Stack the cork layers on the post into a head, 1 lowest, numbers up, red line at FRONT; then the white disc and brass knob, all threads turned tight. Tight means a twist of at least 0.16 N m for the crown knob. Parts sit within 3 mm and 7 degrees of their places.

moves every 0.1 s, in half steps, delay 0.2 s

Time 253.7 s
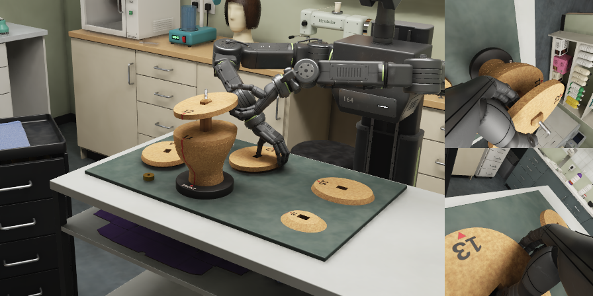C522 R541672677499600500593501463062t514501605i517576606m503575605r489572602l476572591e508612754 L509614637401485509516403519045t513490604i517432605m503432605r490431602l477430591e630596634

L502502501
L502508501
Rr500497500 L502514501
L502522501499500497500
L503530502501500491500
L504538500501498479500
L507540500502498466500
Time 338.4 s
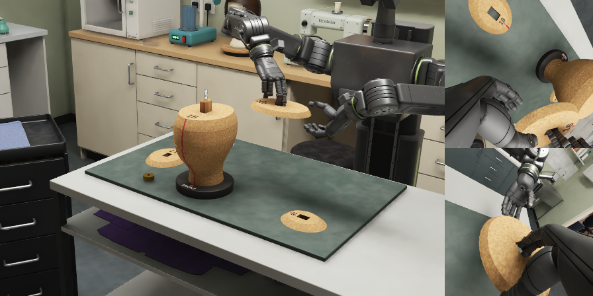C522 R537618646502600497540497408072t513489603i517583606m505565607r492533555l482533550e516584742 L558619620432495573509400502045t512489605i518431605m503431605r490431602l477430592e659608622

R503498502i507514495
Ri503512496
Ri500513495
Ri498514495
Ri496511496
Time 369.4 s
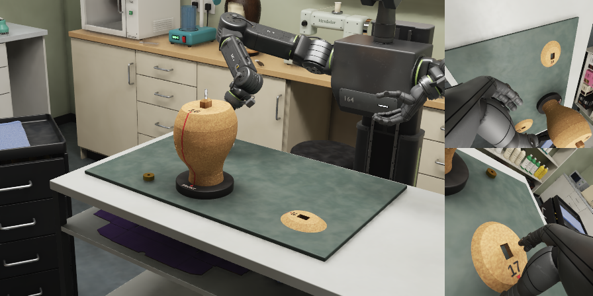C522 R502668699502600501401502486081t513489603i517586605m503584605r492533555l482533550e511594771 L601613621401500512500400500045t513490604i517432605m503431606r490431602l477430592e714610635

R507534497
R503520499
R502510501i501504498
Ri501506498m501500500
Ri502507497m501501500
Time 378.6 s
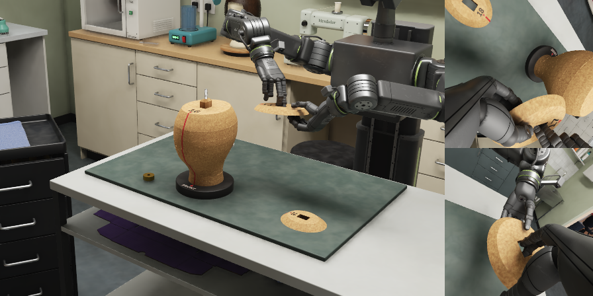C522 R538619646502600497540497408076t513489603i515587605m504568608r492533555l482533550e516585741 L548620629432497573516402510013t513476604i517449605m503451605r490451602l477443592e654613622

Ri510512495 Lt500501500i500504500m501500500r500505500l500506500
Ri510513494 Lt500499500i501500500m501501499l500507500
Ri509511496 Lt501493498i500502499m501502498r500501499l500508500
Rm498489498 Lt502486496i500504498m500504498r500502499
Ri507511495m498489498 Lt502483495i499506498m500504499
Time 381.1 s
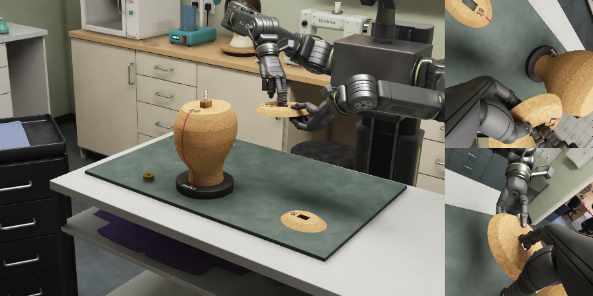C522 R539617650502600497520496402081t513489603i520589604m506590605r492533555l482533550e517580747 L548620629432497573516402510008t513473604i517451605m504453605r490456602l477455592e654613622

R484438533502520501500e510472525 L486484510502486501500
R474430552502532501500i500501500e512466545 L473472521503472499500
R461430577502548501500e512464571 L453452534504456498500
R451440597503562499500e511472587 L435436547506440499500
R444474609503572499500e507486594 L419424553506426499500
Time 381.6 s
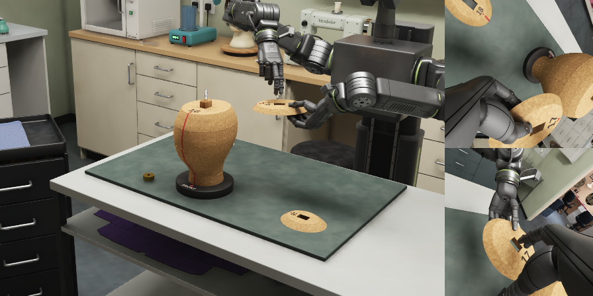C522 R536607655500600497508497400081t513489603i520589604m506590605r492533555l482533550e519574754 L545618630425497567514402511008t513473604i517451605m504453605r490456602l477455592e654609622

R441512614503576499500e503504596 L408422556507418500500
R443550606503574499500 L399430555508416503500
R449572596503568499500 L392444548508416503500
R461572577503556499500 L386466539507416504500
R474560557503542499500 L384484527507420504500
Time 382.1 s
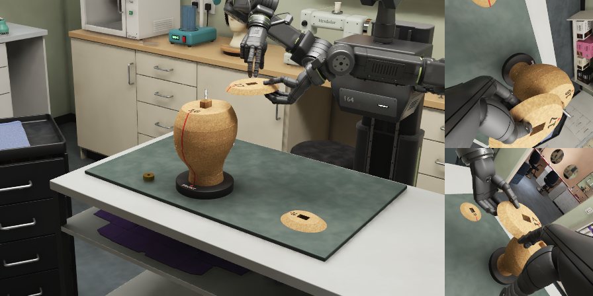C522 R523608678500600498456499410081t513489603i520588605m506590605r492533555l482533550e519576773 L524604640401496516506401512008t513473604i517451605m504453605r490456602l477455592e642586631

R486538534 L397494518504430505500
R495518516503512499500 L417500512504442505500e387508590
R501506506 L445500508502460504500e421526559
R504502500502502501500 L471502505502476504500t498487496i500507498e449528532
Le474520515
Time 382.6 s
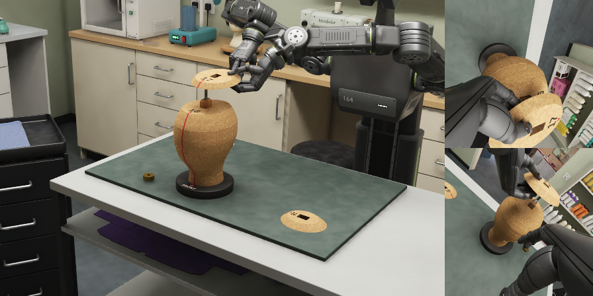C522 R519615685501600499441500420081t513489603i520588605m506590605r492533555l482533550e518580778 L505602642404495474503401510008t513473604i517451605m504453605r490456602l477456592e619579650

R504498500
hold
hold
hold
hold
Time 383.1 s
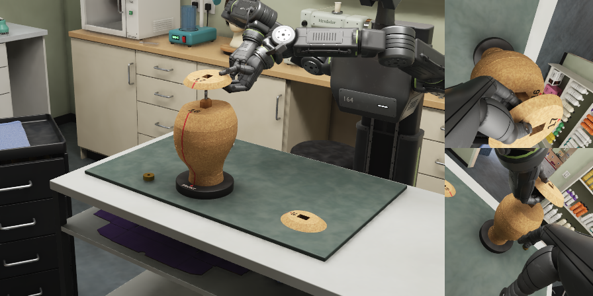C522 R519616685500600500440500420081t513489603i520588605m506590605r492533555l482533550e518580778 L502602642406494467503401510008t512474604i518452605m504453605r490456602l477456592e617581652

hold
hold
L506498499
R506498499
L506498499
L506498499
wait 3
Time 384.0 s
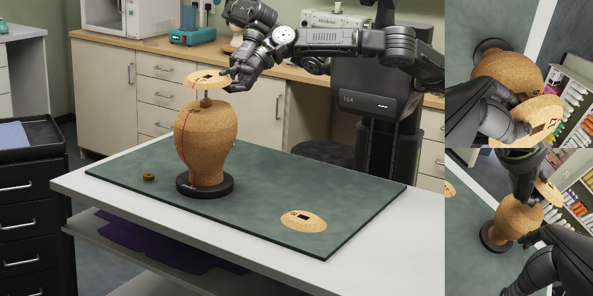C522 R520616685500600500440500420081t513489603i520588605m506590605r492533555l482533550e518579778 L503603642406494467503401510008t512474604i518452605m504453605r490456602l477456592e617581651

L503496499500502493500
L500494496501504487500e486516503
L498492492504510474500e473530509
L496492488506514464500e460542522
L495502485508518458500
L496514488508518460500t500486496m500504499r500503498
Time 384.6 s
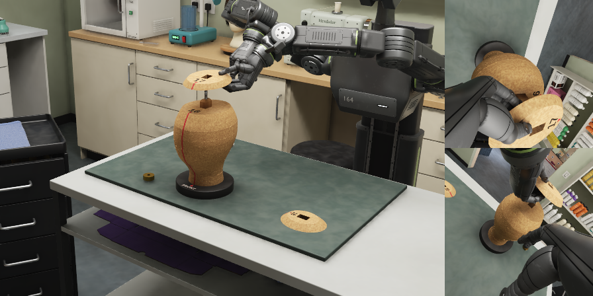C522 R520616685500600500440500420081t513489603i520588605m506590605r492533555l482533550e518579778 L502602641405502469495401509008t512474604i518452605m504453605r490456602l477456592e614584652

L500528493506514471500
L501536498503508483500
L503534499
L506528499
L504516500
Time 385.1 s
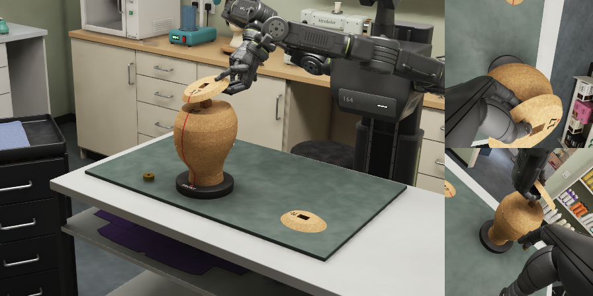C522 R520616685500600500440500420081t513489603i520588605m506590605r492533555l482533550e518579778 L501607639405524479474404506008t513474605i518452605m504454606r489456602l477456592e607589658

L504508500
hold
hold
hold
Lt499489497i499505498r500501500
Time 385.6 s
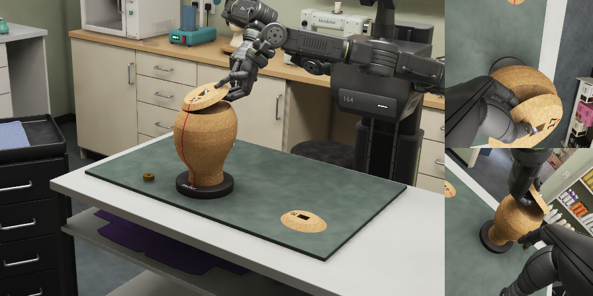C522 R520616685500600500440500420081t513489603i520588605m506590605r492533555l482533550e518579778 L500610639405525479473404506008t513474605i518452605m504454606r489456602l477456592e607590657

Lt500496499i500502499m500501499
R502496501 L503498502t500501500i500499500m500499500r500499500l500499500
L503496502t500501500m500498500l500498500
L502496501501500498500t500502500i500498500m500498500r500498500l500497500
R504498500 L502496501t500502500i500497500m500497500r500497500l500497500
Lt500505500i500494500m500493500r500492500l500493500
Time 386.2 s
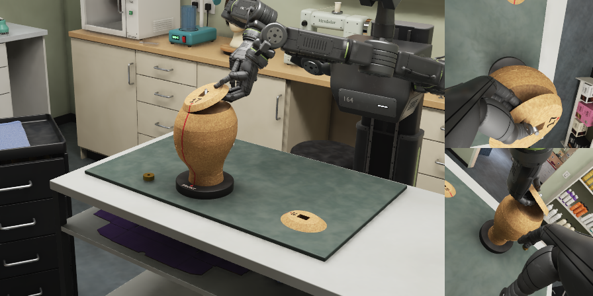C522 R519615685500600500440500420081t513489603i520588605m506590605r492533555l482533550e518579778 L500610639406525479473404506012t513476605i518450605m504452606r489455602l477454592e607590658

L502498504t500509500i500489500m500487500r500486500l499485500
L502498501t500513500i500485500m500487500r500482500l500484500
L503496502m500486500l500487500
L508496503498500499500t500506500i500493500r500490500l500489499
L513496506i500497500
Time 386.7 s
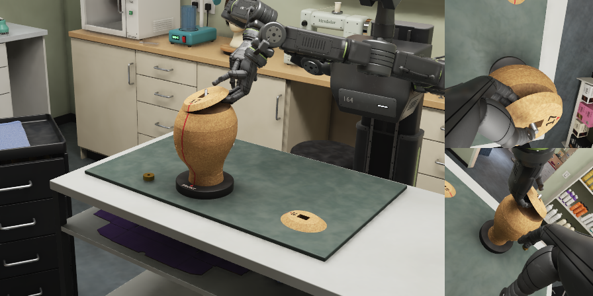C522 R520615685500600500440500420081t513489603i520588605m506590605r492533555l482533550e518579778 L500609639406526479472404506039t513488605i518435605m503437606r489436602l477437592e606590660

L525498509
L536498511
R505498496 L548498514
R506496490 L559498516
R514490471 L572500512502502501500
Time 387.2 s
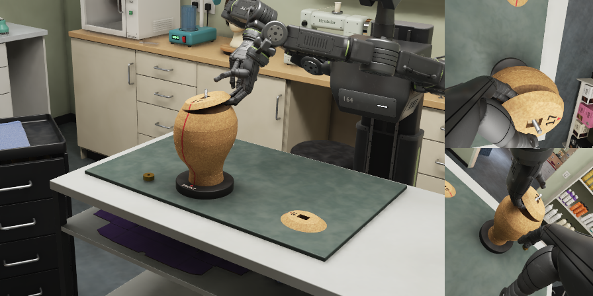C522 R520615685500600500440500420081t513489603i520588605m506590605r492533555l482533550e518579778 L504609641406526479472404507046t512490605i518432605m504431606r489432602l477430591e611588654

R522480446500502500500e512458444 L588502506502506504500
R534474412e520442408 L611502492503508507500
R543474386500504500500e527438382 L634504478504512509500
R551492366e531448364 L653508466503514511500
R552516360500504500500e535466354 L664508461503516514500
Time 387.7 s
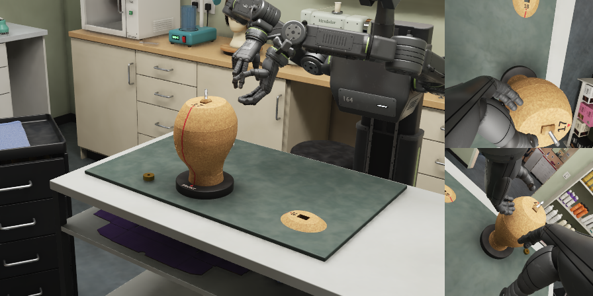C522 R523613675501600500439501420081t513489603i520588605m506590605r492533555l482533550e520571765 L519609642405524481475404507046t512490605i518432605m503431606r489432602l477430591e629584638

R553546359500504500500e535486350 L669510460505518515500
R552568360e538506349 L672510459505518515500
R551584362498504499500e541524348 L673510457506518513500
R550594364e547538350 L671508456506518513500
R550596364497504501500 L671508456508520514500
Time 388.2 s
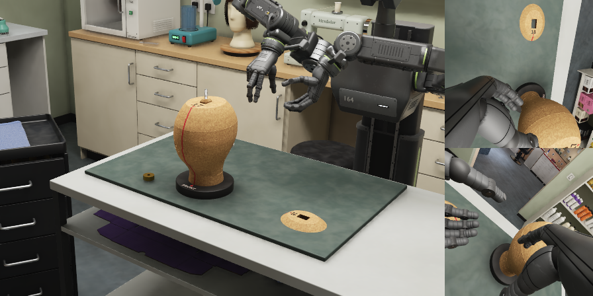C522 R533620645501600502437502422081t513489603i520588605m506590605r492533555l482533550e528568736 L555611633401514494486401506046t512490605i518432605m503431606r489432602l477430591e666591624

R550598364497504501500e553576354 L669508457508520514500
R550598364497504501500e558596359 L663508458508518514500
R548598367497504501500 L652508461506516513500
R545594375497504501500 L629506467505514510500
R542584387e586618393 L600504475504512509500
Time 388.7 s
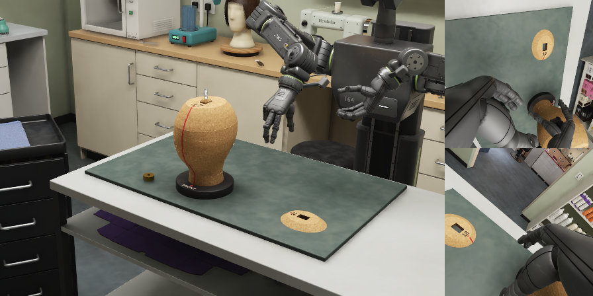C522 R542638620501600502435502424081t513489603i520588605m506590605r492533555l482533550e539582707 L585613625400505505495400502046t513490605i518432605m503431606r489432602l477430591e702603629

R533568410497502501500e581608416 L563500485
R521552436e567594438 L533500492
R511532464 L513498499
R504516486500502500500 L503498502500502500500
hold
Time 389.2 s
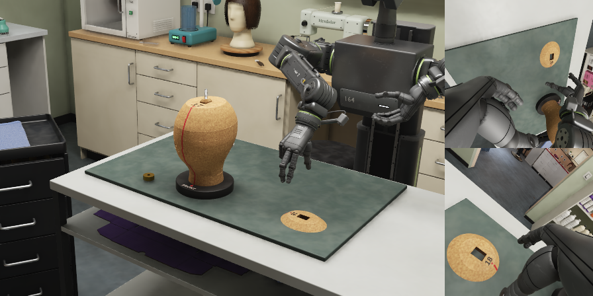C522 R550653599502600502434502425081t513489603i520588605m506590605r492533555l482533550e554601692 L601614621401500511500400500046t513490605i518432605m504431606r489432602l477430591e714608636

hold
hold
hold
hold
hold
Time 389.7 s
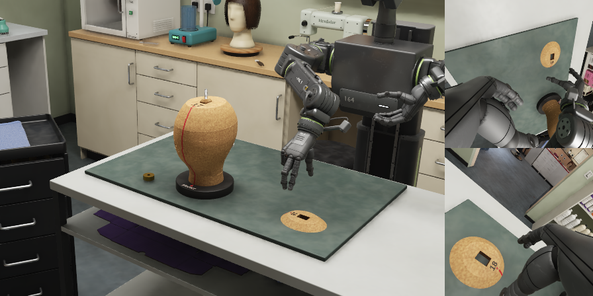C522 R550654598502600502434503425081t513489603i520588605m506590605r492533555l482533550e555602691 L601613621401500512500400500046t513490605i518432605m504431606r489432602l477430591e714608636

R497498505 L498500503
R496498507 L496500507
hold
L496498507
hold
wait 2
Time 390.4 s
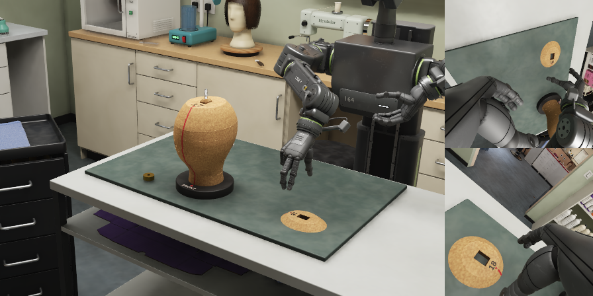C522 R550653598502600502434503425081t513489603i520588605m506590605r492533555l482533550e554602691 L601614621401500512500400500046t513490605i518432605m504431606r489432602l477430591e714608636

R507508504
R516520505
R532540506e503536495
R543556506e505552492
R551570506e510562492
R552576504e515568491 Le499502497
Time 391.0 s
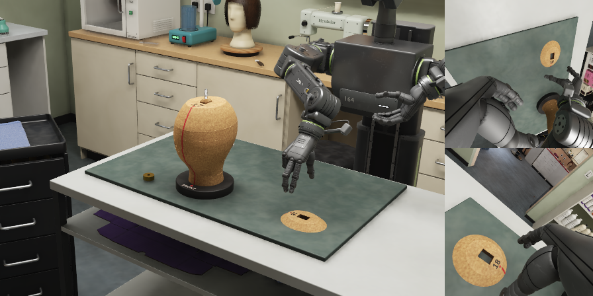C522 R554659599501600502434503425081t513489603i520588605m506590605r492533555l482533550e555606690 L601613622401500512500400500046t513490605i518432605m504431606r489432602l477430591e714608636

R542572505e517568492
R530562505e515560495 Le499500497
R516548505e512548500
R507532504e510536499
R502520504
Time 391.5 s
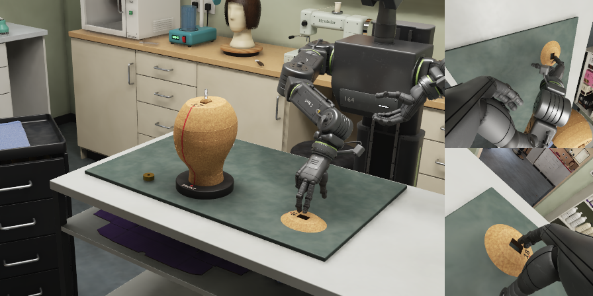C522 R561671599502600502434503425081t513489603i520588605m506590605r492533555l482533550e557618689 L601614622401500512500400500046t513490605i518432605m504431606r489432602l477430591e714608636

hold
hold
hold
hold
Rm498494500
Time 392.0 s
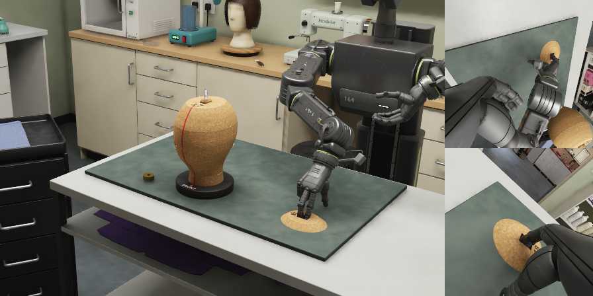C522 R562675599502600502433503425081t513489603i520588605m505590605r492533555l482533550e557621689 L601613622401500512500400500046t513490605i518432605m504431606r489432602l477430591e714608636

Rm498484501
Rm497484501
R500500504m497485500
Rm497485499
Ri500502499m498485498
Rm500485498
Rm502486497
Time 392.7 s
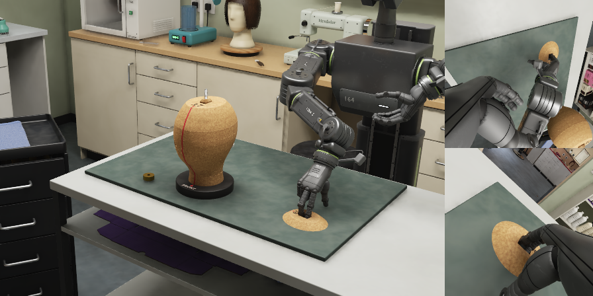C522 R562675599501600502434502425078t513489603i519585606m501574605r492533555l482533550e557621689 L601614622401500512500400500046t513490605i518432605m504431606r489432602l477430591e714608636

Rm503487498
Ri501508497
Ri501509497m501492499
hold
hold
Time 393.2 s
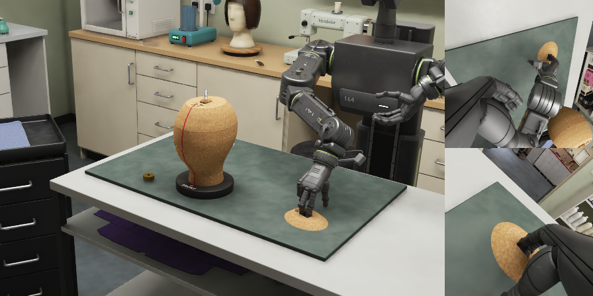C522 R562675599501600502434502425074t513490603i520582606m503569605r492533555l482533550e557621689 L601613622401500512500400500046t513490605i518432605m504431606r489432602l477430591e714608636

R500492504
R499484506500498500500 L499500502
R495464516498492499500 L501502498500502500500
R493446531497482501500i502507497m500492498 L500506496500504500500
R486426553497466501500 L494516487499514502500
